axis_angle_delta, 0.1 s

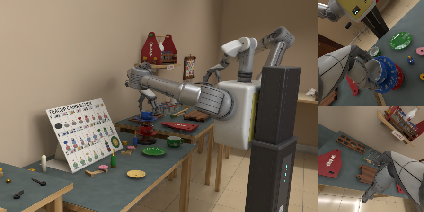R 503 -487 331, 0 0 -100, 100 0 0, 104, tips 9 -10 133, 25 112 135, 7 113 135, -11 113 131. L 651 -20 185, 12 -11 -99, 97 24 9, 70, tips 11 -6 134, 26 -92 135, 7 -92 135, -11 -47 60. Base. Camera -585 1363 570, 63 -76 -19, -76 -65 5

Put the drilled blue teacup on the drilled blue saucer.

right position: 0.0 0.0 0.0; rotation: -0.48 -0.87 0.09 0.1
left position: 0.0 0.0 0.0; rotation: 0.06 -0.01 -1.00 9.5; gripper: 5.5; thumb: -0.2 -2.5 -0.2; index: -0.1 1.3 -0.1; middle: 0.0 1.2 -0.1; ring: 0.0 0.0 0.0
base: 0.0 0.0 0.0
